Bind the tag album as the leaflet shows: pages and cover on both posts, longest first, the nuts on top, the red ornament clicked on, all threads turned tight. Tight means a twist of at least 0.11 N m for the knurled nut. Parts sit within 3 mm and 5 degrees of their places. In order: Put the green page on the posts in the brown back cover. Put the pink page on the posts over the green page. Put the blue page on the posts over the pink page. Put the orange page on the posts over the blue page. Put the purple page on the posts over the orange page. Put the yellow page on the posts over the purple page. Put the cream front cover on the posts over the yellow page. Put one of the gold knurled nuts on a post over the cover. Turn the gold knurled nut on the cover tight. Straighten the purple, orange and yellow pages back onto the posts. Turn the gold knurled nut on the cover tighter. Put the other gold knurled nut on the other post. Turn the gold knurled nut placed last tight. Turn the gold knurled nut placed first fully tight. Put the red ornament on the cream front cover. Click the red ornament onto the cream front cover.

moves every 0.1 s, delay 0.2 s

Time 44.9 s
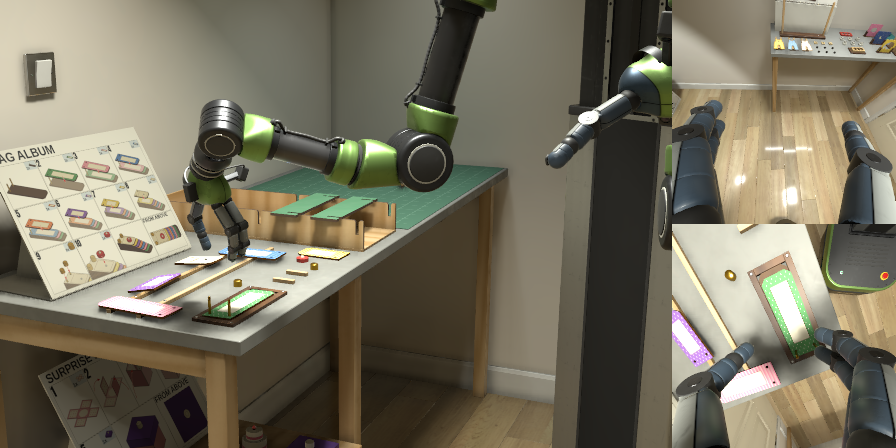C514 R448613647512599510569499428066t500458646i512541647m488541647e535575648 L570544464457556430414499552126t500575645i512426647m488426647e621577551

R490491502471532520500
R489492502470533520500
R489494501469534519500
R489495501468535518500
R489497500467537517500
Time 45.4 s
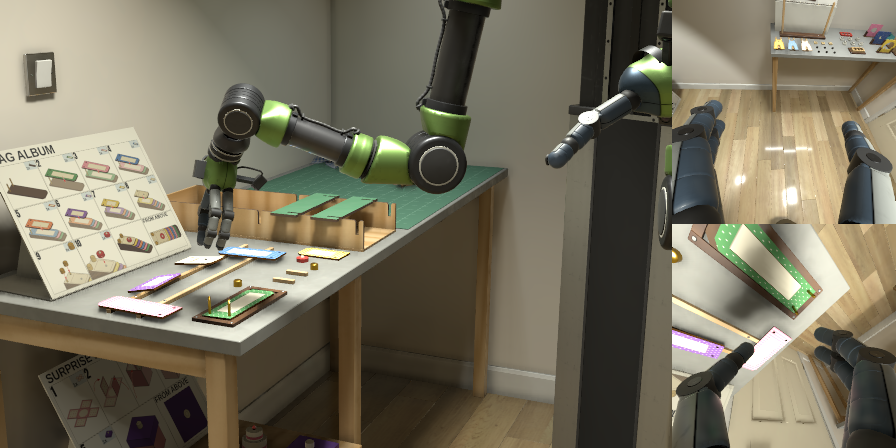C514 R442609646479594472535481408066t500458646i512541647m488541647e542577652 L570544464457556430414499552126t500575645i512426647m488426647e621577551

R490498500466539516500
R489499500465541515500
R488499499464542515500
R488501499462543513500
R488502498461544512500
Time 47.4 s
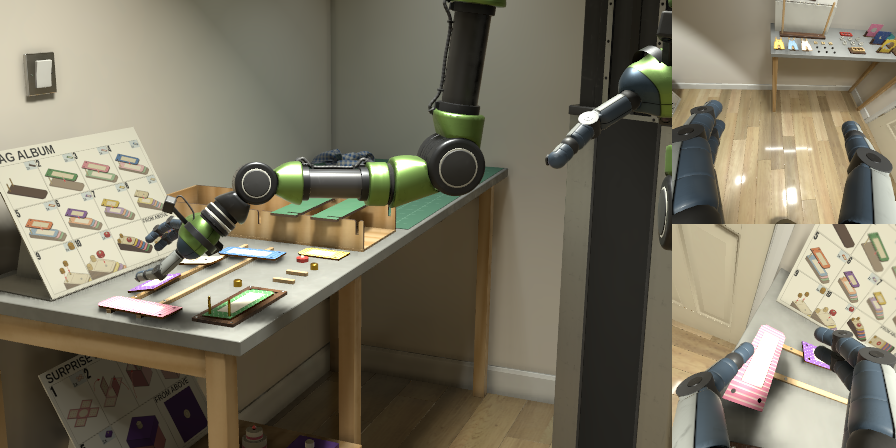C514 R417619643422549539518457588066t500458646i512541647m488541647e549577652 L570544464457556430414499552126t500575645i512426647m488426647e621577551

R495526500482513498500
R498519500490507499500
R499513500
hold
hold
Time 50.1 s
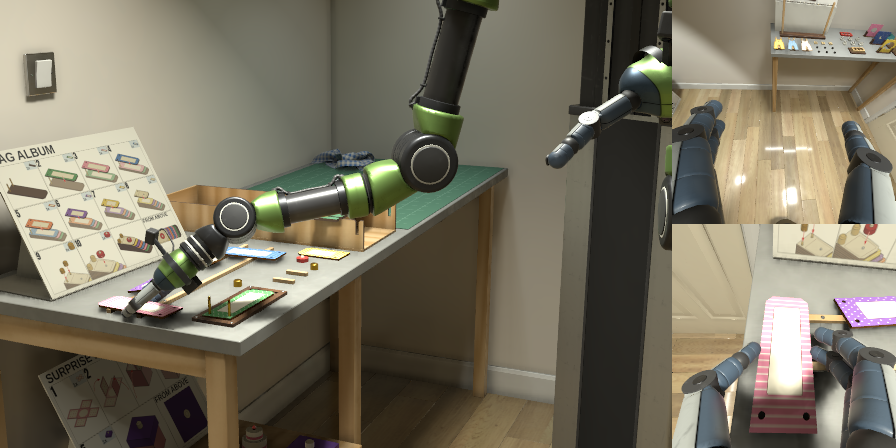C514 R412638643433564537537487592055t500466645i512541647m488536647e538576651 L570544464457556430414499552126t500575645i512426647m488426647e621577551

Rm500481497
Rm500481496
Rm500481496
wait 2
R500493501
R501484501502499500500
R503470501508494501500
R507461502516488502500
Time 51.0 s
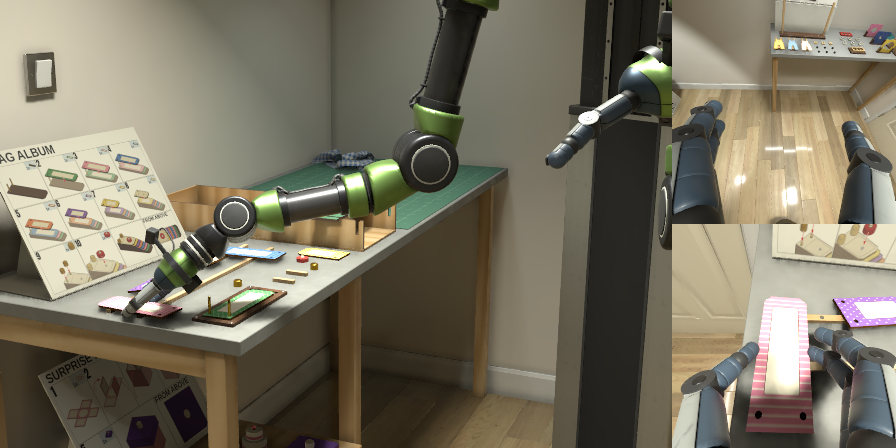C514 R412638643433565537537486592056t500463646i512541647m488533647e538576651 L570544464457557430414499552126t500575645i512426647m488426647e621577551

R512458503528478504500
R517460505538471505500
R519466505544465506500
R519471506546462506500
R519477506546460505500
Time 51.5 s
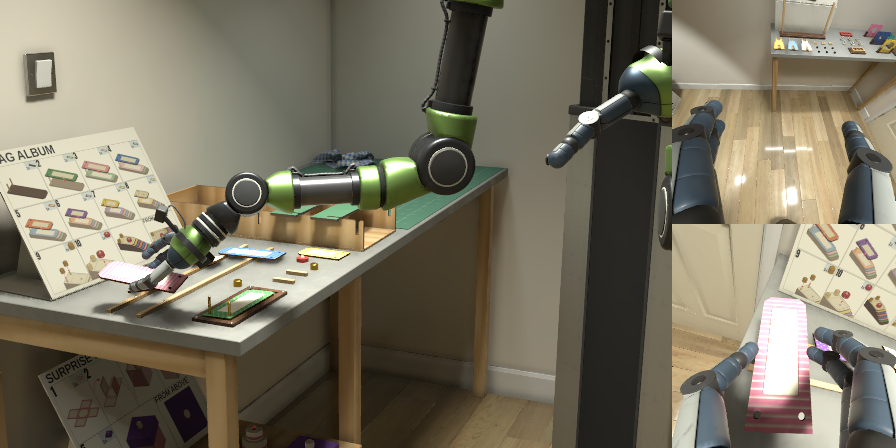C514 R415623644421549537516458589056t500463646i512541647m488532647e545577652 L570544464457556430414499552126t500575645i512426647m488426647e621577551

R519481507546459504500
R520484507546458503500
R520486507545457503500
R519488507545456502500
R519489507544456501500
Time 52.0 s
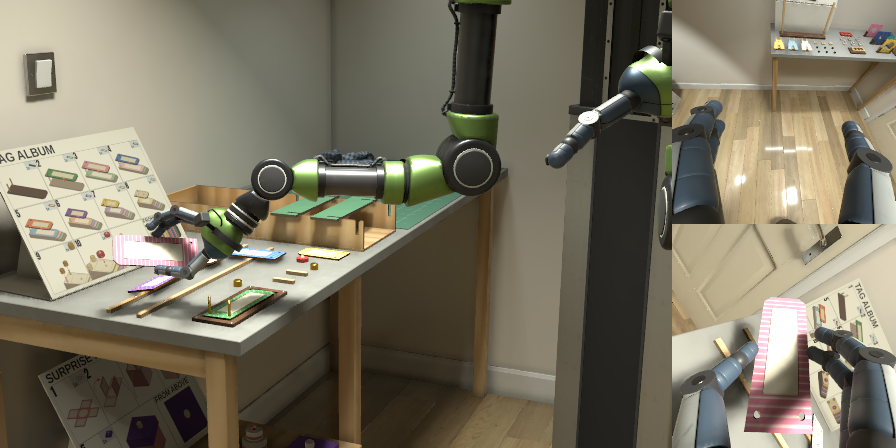C514 R422614646404527511480413545056t500463646i512541647m488532647e557578653 L570544464457556430414499552126t500575645i512426647m488426647e621577551

R519491507544456499500
R518492507543456497500
R518492507543455496500
R517492507542455494500
R518494507542455492500
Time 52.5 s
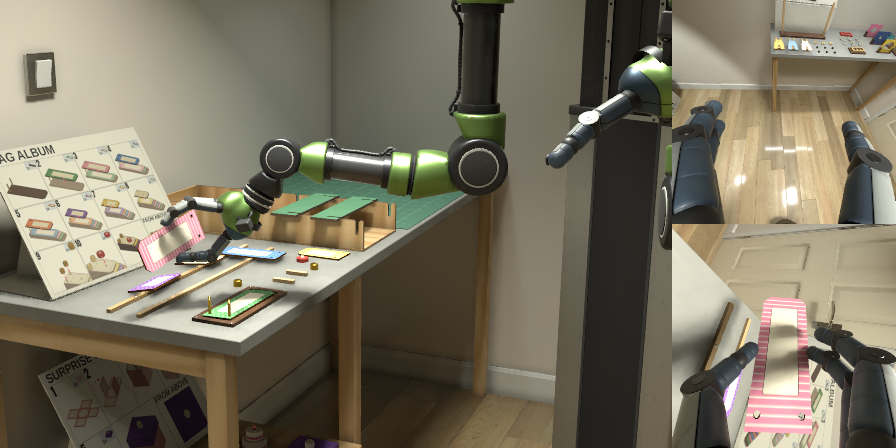C514 R429610648411533470475407472056t500463646i512541647m488532647e561578653 L570544464457556430414499552126t500575645i512426647m488426647e621577551

R517495507541456491500
R516495506540457490500
R516496505538458489500
R515497504537460487500
R515498504536462486500
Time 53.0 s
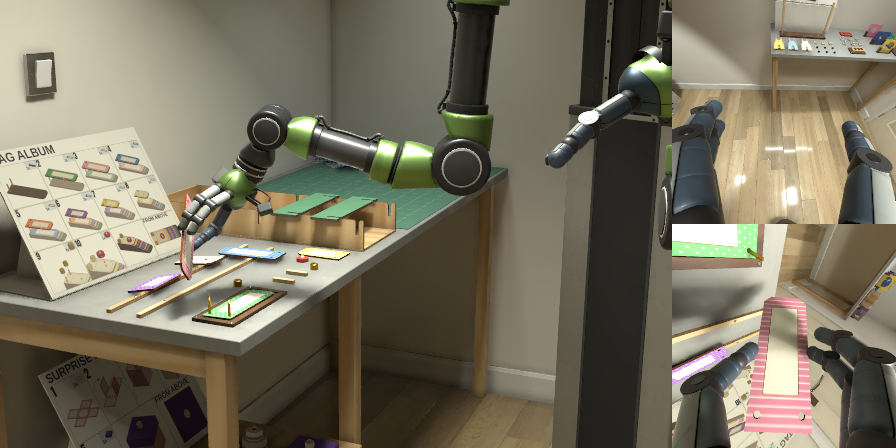C514 R437608650442565451502441419056t500463646i512541647m488532647e555578654 L570544464457556430414499552126t500575645i512426647m488426647e621577551

R515499503535463485500
R514500503533464484500
R514501502532466483500
R514502502532468482500
R514504501531469481500
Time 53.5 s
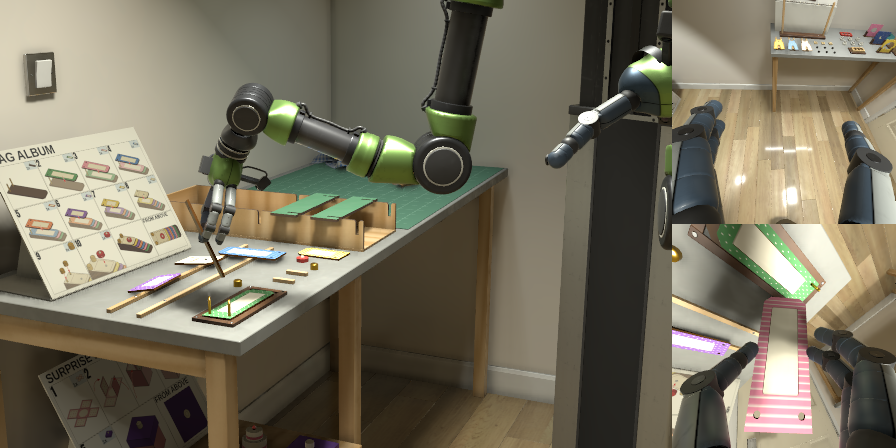C514 R443609651480593470541480411056t500463646i512541647m488532647e545577654 L570544464457556430414499552126t500575645i512426647m488426647e621577551

R514506501531470480500
R513507501530471479500
R514509501529473478500
R514511501529474478500
R514513501529475477500
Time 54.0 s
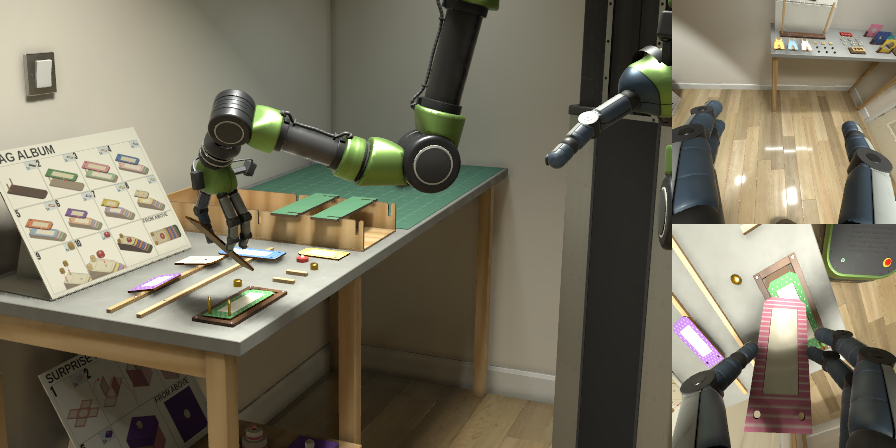C514 R449612653511599511573499431056t500463646i512541647m488532647e539576650 L570544464457556430414499552126t500575645i512426647m488426647e621577551

R514517500528476476500
R514521501527478476500
R513527501524481478500
R511531500520485482500
R507530498514490487500
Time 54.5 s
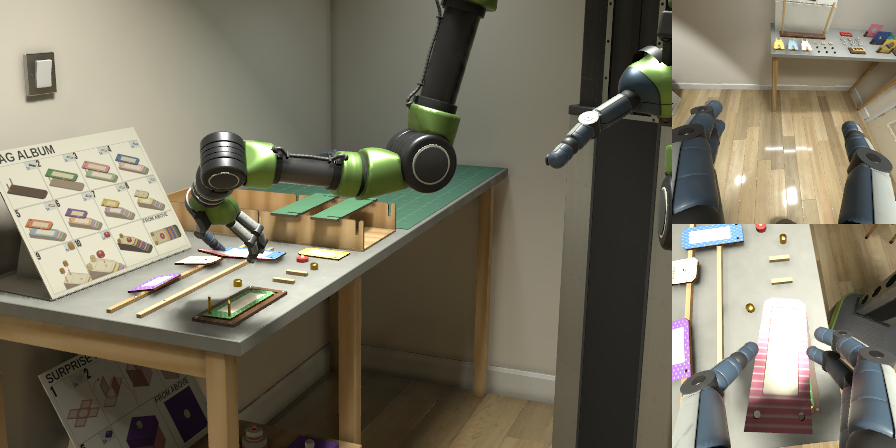C514 R455618654530579553591494458056t500463646i512541647m488532647e536575646 L570544464457556430414499552126t500575645i512426647m488426647e621577551

R503525495508494493500
R500516494
R499510495
hold
hold
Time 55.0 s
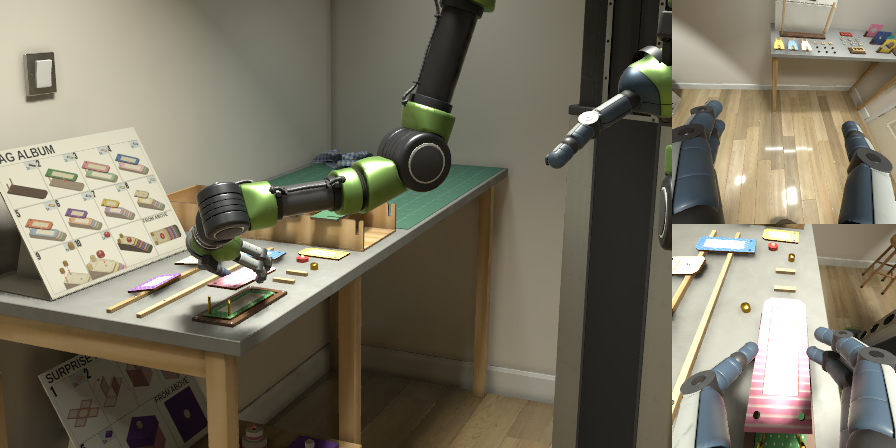C514 R457628653534564569593486467056t500463646i512541647m488532647e533574643 L570544464457556430414499552126t500575645i512426647m488426647e621577551

R500500499
hold
hold
hold
hold
hold
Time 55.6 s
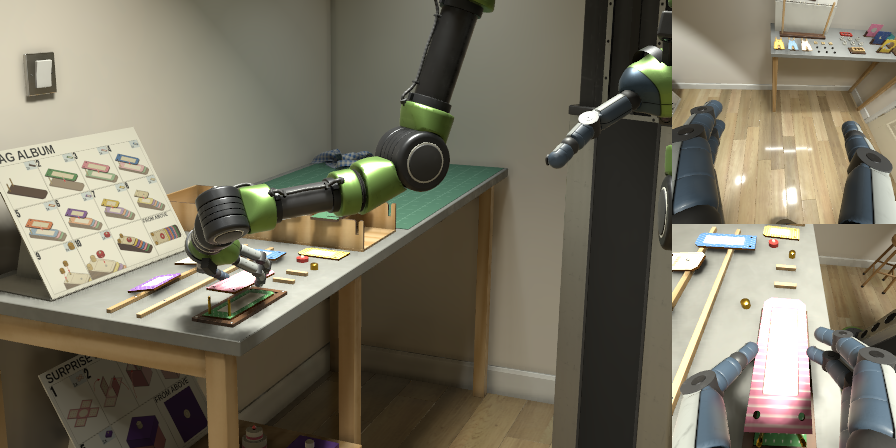C514 R456629652533564569594487467056t500463646i512541647m488532647e532574642 L570544464457556430414499552126t500575645i512426647m488426647e621577551

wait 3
R499500495501499500500
R497500490
R496500486502499500500
R496500487
R497500490
R498500494
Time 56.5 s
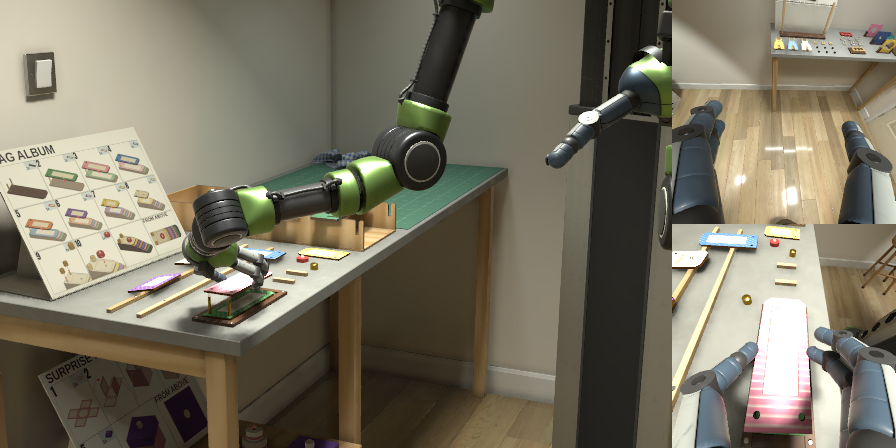C514 R455629649533563570594487468056t500463646i512541647m488532647e530573641 L570544464457556430414499552126t500575645i512426647m488426647e621577551

R500501497
R501502500
R501503500
R501504501
R500505501
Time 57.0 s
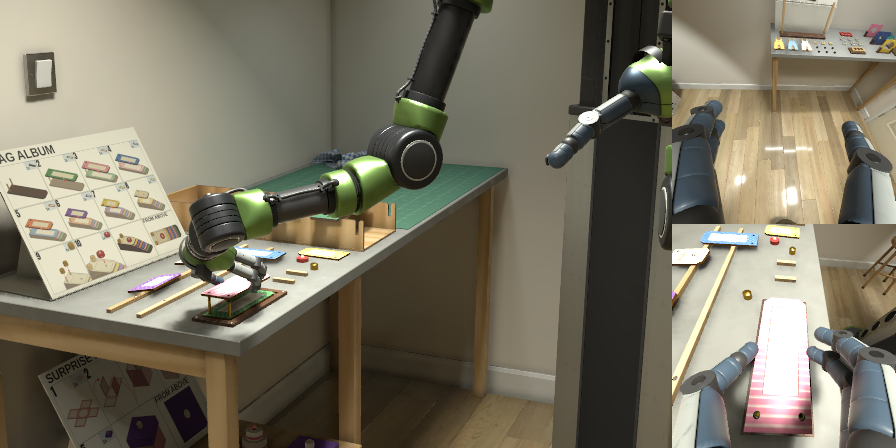C514 R455629647533563570594487468056t500463646i512541647m488532647e529572639 L570544464457556430414499552126t500575645i512426647m488426647e621577551

R500505501
hold
hold
R501500500
hold
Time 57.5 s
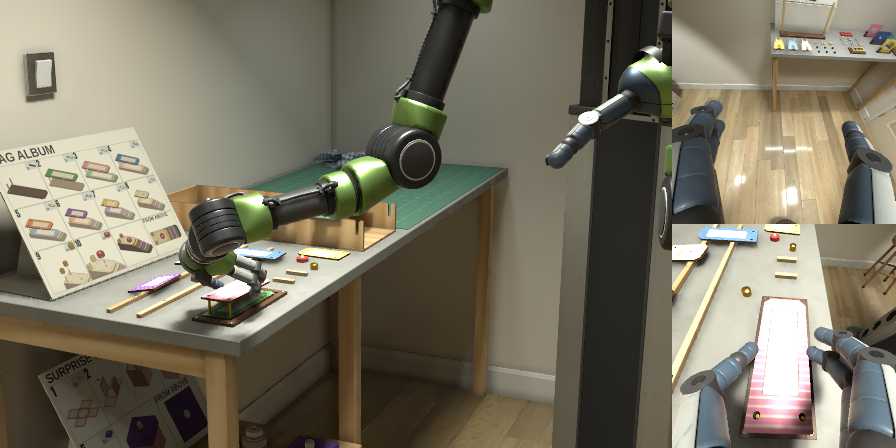C514 R455631647533563570594487468056t500463646i512541647m488532647e528572639 L570544464457557430414499552126t500575645i512426647m488426647e621577551

hold
R501505501
R501510501
R501514501
R501514501
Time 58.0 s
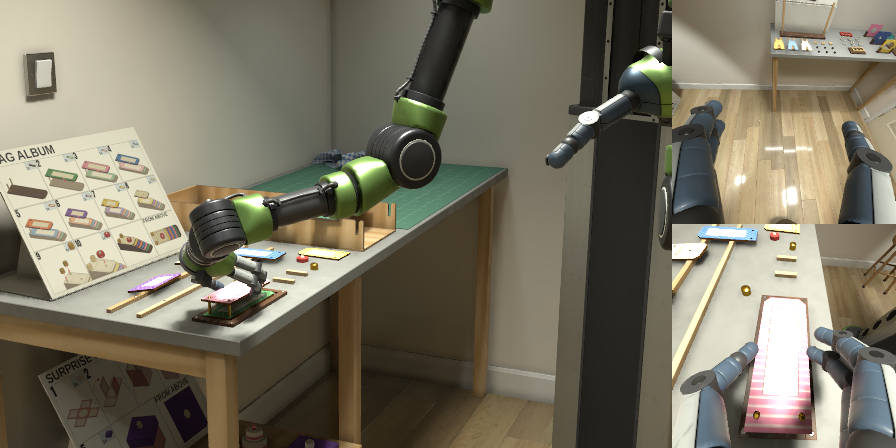C514 R455632647533563570594487468056t500463646i512541647m488532647e528572639 L570544464457556430414499552126t500575645i512426647m488426647e621577551

R501510501
R501506501
hold
hold
hold
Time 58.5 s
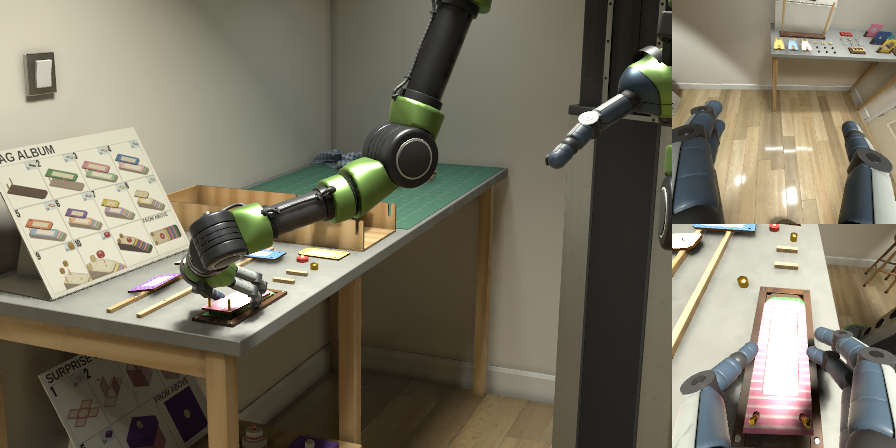C514 R455636647533563570594487468056t500463646i512541647m488532647e527571638 L570544464457556430414499552126t500575645i512426647m488426647e621577551

Rt500494500m500509500
Rt500489500m500516500
Rt500485499m500517500
R500500501500499500500t500485498m500512499
Rt500498499m500500499
Rt500506500m500495499
